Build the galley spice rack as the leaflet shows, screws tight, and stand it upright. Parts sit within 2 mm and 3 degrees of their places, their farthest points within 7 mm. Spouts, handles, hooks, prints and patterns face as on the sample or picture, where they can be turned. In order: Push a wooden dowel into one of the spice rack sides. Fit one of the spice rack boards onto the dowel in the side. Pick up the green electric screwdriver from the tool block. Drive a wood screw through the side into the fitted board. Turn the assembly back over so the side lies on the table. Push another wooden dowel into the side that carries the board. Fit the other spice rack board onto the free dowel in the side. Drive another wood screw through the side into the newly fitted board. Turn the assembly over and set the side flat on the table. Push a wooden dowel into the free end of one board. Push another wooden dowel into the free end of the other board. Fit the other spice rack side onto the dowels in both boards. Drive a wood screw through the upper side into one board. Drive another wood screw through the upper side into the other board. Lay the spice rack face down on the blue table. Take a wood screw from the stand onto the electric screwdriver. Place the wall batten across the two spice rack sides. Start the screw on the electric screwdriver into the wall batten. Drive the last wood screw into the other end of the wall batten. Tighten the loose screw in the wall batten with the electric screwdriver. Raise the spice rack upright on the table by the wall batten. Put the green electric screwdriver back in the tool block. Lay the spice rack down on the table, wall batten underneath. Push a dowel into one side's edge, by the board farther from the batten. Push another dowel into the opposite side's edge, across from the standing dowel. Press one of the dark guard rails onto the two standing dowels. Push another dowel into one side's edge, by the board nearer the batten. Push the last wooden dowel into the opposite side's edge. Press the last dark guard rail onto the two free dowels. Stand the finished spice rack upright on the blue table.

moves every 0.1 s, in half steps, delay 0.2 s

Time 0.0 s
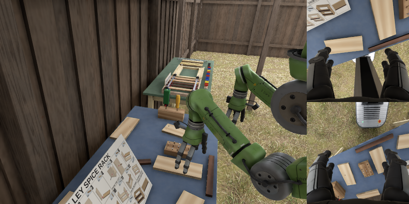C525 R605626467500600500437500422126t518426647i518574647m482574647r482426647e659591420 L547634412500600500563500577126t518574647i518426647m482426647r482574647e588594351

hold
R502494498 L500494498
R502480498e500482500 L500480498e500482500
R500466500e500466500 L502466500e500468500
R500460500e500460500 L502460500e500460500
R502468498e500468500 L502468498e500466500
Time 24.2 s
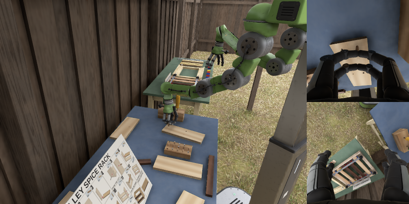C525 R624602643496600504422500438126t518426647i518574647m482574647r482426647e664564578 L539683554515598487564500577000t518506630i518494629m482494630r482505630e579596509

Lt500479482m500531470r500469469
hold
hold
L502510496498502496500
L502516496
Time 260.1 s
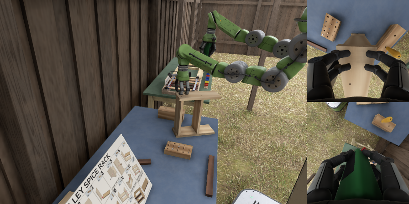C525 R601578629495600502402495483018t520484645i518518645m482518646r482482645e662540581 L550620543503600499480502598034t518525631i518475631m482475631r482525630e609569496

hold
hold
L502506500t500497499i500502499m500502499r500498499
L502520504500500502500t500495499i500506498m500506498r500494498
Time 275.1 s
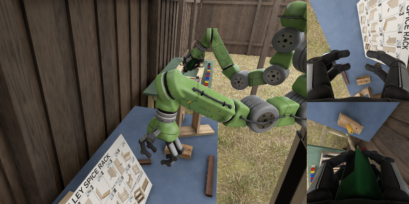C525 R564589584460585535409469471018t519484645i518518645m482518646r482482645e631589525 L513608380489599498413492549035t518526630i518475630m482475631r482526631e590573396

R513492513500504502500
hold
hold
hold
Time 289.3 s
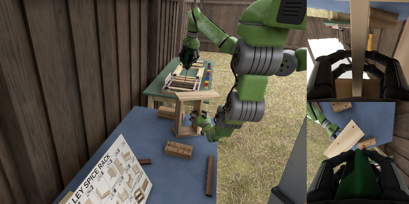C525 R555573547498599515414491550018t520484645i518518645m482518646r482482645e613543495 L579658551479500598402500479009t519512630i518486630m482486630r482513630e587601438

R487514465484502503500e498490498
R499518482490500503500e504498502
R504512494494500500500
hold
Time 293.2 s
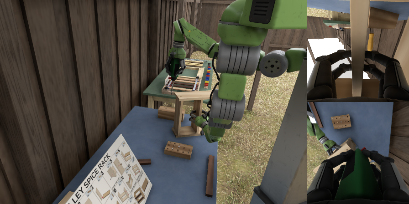C525 R535588534493600502407493535018t520484645i518518645m482518646r482482645e599547489 L578658551480499598402500480009t519512630i518487630m482487630r482513630e579601439

R504602423500446494500
R506604425500448494500
R505600429498450496500
R501594438498452498500
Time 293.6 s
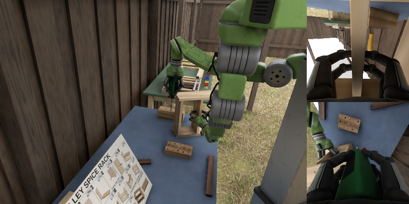C525 R534610519497600500400497496018t520484645i518518645m482518646r482482645e601563480 L578658551480499598402500480009t519512630i518487630m482487630r482513630e579601439

R502586448500456500500
R503574460502464502500
R504560472502470502500
R505546484502480502500
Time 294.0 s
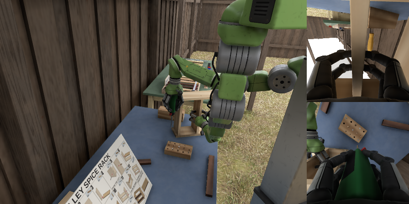C525 R534628508499600499406499466018t520484645i518518645m482518646r482482645e603575473 L578658551480499598402500480009t519512630i518487630m482487630r482513630e579601439

R504532494502490502500
R504516498
R502502500
hold
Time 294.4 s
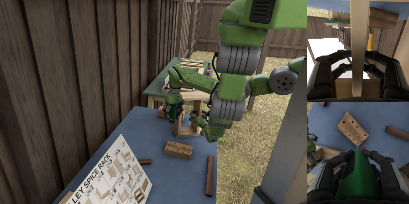C525 R535640504498600500412499452018t520484645i518518645m482518646r482482645e605581470 L578658551480499598402500480009t519512630i518487630m482487630r482513630e579601439

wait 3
R504494498
R502492498 Li500532466
R502492498
hold
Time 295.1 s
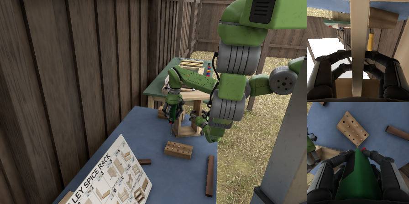C525 R535640504498600500412499452018t520484645i518518645m482518646r482482645e605581470 L578658551480499598402500480009t519512630i518487630m482487630r482513630e579601439

hold
R502498498
R502506498
R504516498
R504524498500498502500
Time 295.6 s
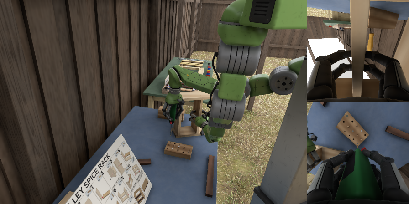C525 R534640504498600500412499452018t520484645i518518645m482518646r482482645e605581470 L578658551480499598402500480009t519512630i518487630m482487630r482513630e579601439

R502526498
R502524498
R502522498502500500500
R502518498
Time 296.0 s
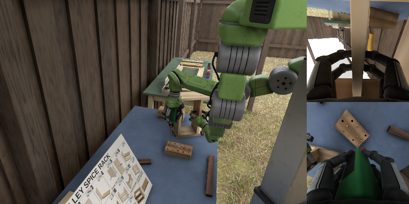C525 R534646504498600500413498451018t520484645i518518645m482518646r482482645e606582470 L578658551480499598402500480009t519512630i518487630m482487630r482513630e579601439

R504516498
R504510498
R504506498
R504506498
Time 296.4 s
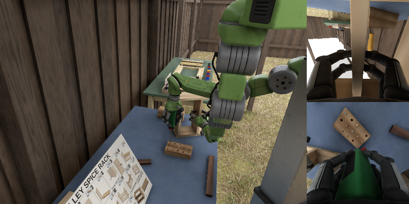C525 R534650504498600501413499451018t520484645i518518645m482518646r482482645e605583469 L578658551480499598402500480009t519512630i518487630m482487630r482513630e579601439

hold
hold
hold
hold
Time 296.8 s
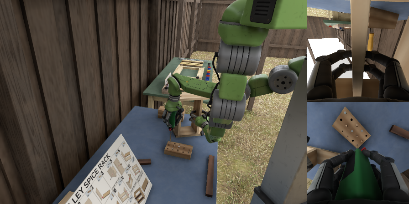C525 R534651504498600501413498451018t520484645i518518645m482518646r482482645e605583469 L578658551480499598402500480009t519512630i518487630m482487630r482513630e579601439

hold
R504498498
R504496498
R502488498 Li500532465r500468477
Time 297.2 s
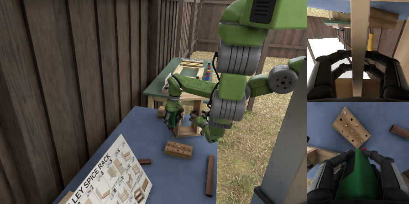C525 R534651504498600501413498451018t520484645i518518645m482518646r482482645e605583470 L578658551480499598402500480009t519512630i518487630m482487630r482513630e579601439

R502480498
R502472500
R504470498
R502468498
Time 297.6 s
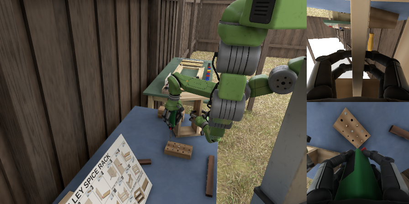C525 R535649504498600501413499451018t520484645i518518645m482518646r482482645e605583469 L578658551480499598402500480009t518512630i518487630m482487630r482513630e579601439

R502468500
R504468504
R509472507
R511478513
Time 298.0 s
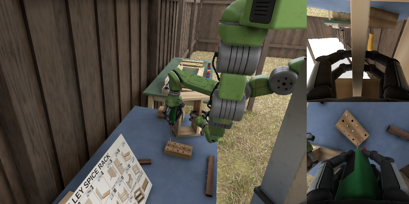C525 R535643504498600501413498451018t520484645i518518645m482518646r482482645e606582469 L578658551480499598402500480009t518512630i518487630m482487630r482513630e579601439

R511484515
R509488509
hold
hold
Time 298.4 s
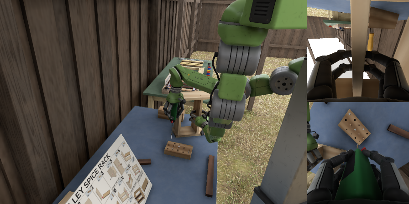C525 R536639507498600501413498451018t520484645i518518645m482518646r482482645e606581471 L578658551480499598402500480009t518512630i518487630m482487630r482513630e579601439

hold
R502484498
R502472498500504500500
R498464500500512500500
R494460502498522498500
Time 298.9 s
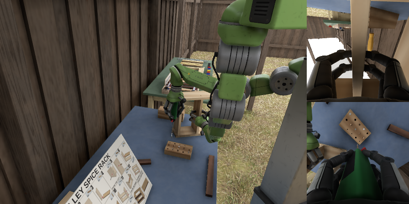C525 R536637507498600501413499451018t520484645i518518645m482518646r482482645e606581471 L578658551480499598402500480009t518512630i518487630m482487630r482513630e579601439

R487450511496530498500
R481444519496536498500
R479432534496540498500
R479424542496544498500
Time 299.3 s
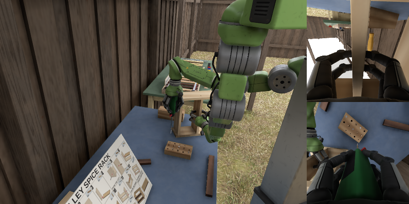C525 R535630508499600500407499464018t520484645i518518645m482518646r482482645e604576473 L578658551480499598402500480009t518512630i518487630m482487630r482513630e579601439

R484412551494548498500
R492404553494550500500
R504392554498550500500
R516388549500550500500 Lt500480484i500532464r501468478
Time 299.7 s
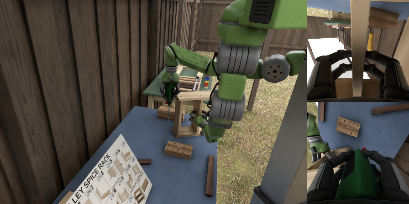C525 R530615517500600496400500496018t520484645i518518645m482518646r482482645e597560480 L578658551480499598402500480009t518512630i518487630m482487630r482513630e579601439

R527388544500548498500
R535390537500546496500
R545396535502546494500
R553406532504546494500e521442518
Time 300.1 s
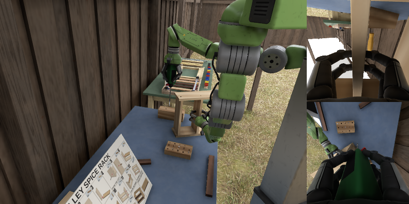C525 R532590529499600495407501536018t520484645i518518645m482518646r482482645e596544488 L578658551480499598402500480009t519512630i518487630m482487630r482513630e579601439

R562434523506542496500e531472510
R563464515506540498500e536500499
R554492504506534498500e534520493
R540506497506528500500e525522490
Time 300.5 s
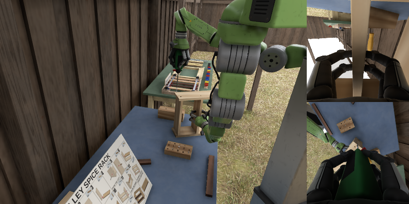C525 R543574536500600498423502564018t520484645i518518645m482518646r482482645e600533491 L578658551480499598402500480009t519512630i518487630m482487631r482513630e579601439

R524518494506518500500e517524491
R512520495504510500500e508522495
R504512496e500512500
hold
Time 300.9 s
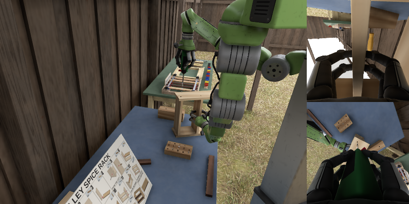C525 R550576536500600502436498577018t520484645i518518645m482518646r482482645e606538489 L578658551480499598402500480009t519512630i518487630m482487631r482513630e579601439

hold
R504498498
hold
R502504496
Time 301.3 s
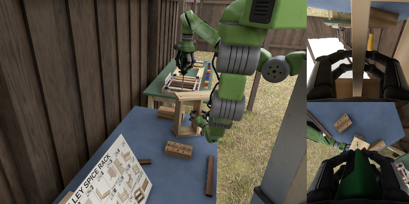C525 R550577536500600502437498577018t520484645i518518645m482518646r482482645e606540488 L578658551480499598402500480009t519512630i518487630m482487631r482513630e579601439

R500512496
R500520496
R502520496
R502518496e500508502
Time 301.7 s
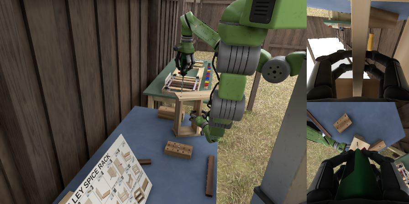C525 R549579536500600502437498577018t520484645i518518645m482518646r482482645e606541488 L578658551480499598402500480009t519512630i518487630m482487631r482513630e579601439

R502514498e502502502
R504506498e500500502
Re500500504
hold
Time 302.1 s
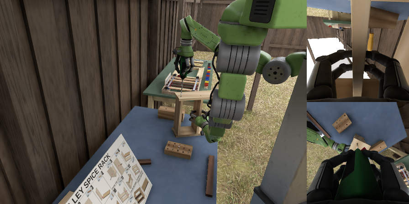C525 R549584536500600502437499577018t520484645i518518645m482518646r482482645e606544488 L578658551480499598402500480009t519512630i518487630m482487631r482513630e579601439

hold
R502506496500502500500
R502516496
R504518496
R504510498
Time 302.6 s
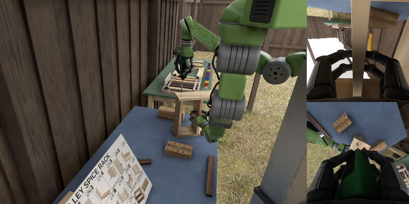C525 R549584536500600502437498578018t520484645i518518645m482518646r482482645e606545488 L578658551480499598402500480009t519512630i518487630m482487631r482513630e579601439

R504510498
R504512498
hold
R504514496498500498500
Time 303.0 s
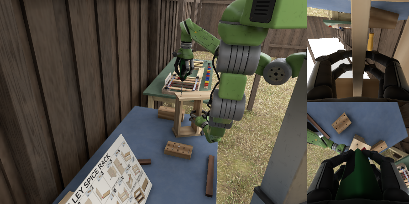C525 R549587536500600503437498578018t520484645i518518645m482518645r482482645e606547488 L578658551480499598402500480009t519512630i518487630m482487631r482513630e579601439

Li501532463m501533472r501468478
R506516498
R506518498
hold
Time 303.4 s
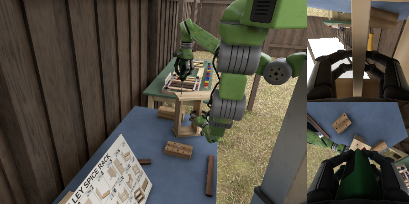C525 R549587536500600502437498578018t520484645i518518645m482518645r482482645e606547488 L578658550480499598402500480009t519512630i518487630m482487631r482513630e579601439

R504520496
hold
R506522496
hold
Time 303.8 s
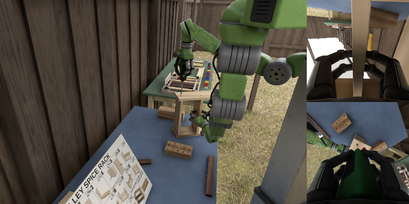C525 R549587536500600502437498578018t520484645i518518645m482518645r482482645e606547488 L578658550480499598402500480009t519512630i518487630m482487631r482513630e579601439

hold
hold
R504520498
hold
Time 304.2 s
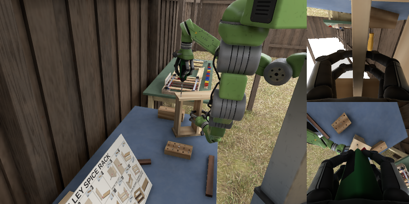C525 R549587536500600503437498577018t520484645i518518645m482518645r482482645e606548488 L579658550480499598402500480009t519512630i518487630m482487631r482513630e579601439

hold
hold
R506520496
R506528496
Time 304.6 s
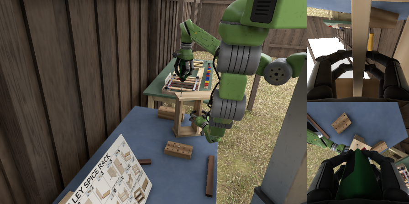C525 R549588536500600502437498577018t520484645i518518645m482518645r482482645e606548488 L579658550480499598402500480009t519512630i518487630m482487631r482513630e579601439

R506536498
R506540498t499529484i500459475 L500498502
R506542498
R504542498
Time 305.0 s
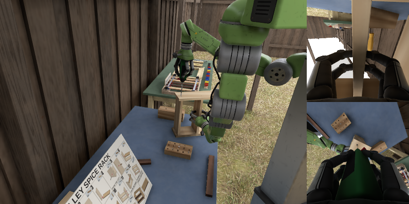C525 R549588536499600503437497577018t520484645i518518645m482518645r482482645e606548488 L579658550480499598402500480009t519512630i518487630m482487631r482513630e579601439

R504544498
hold
R504544498
R504544498
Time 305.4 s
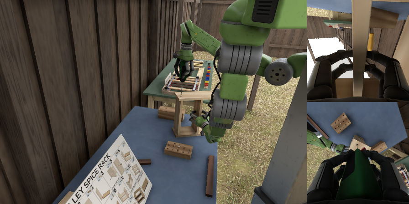C525 R549588536499600503437497577018t520484645i518518645m482518645r482482645e606549488 L579658550480499598402500480009t519512630i518487630m482487631r482513630e579601440

R506544498
hold
R506544498
hold
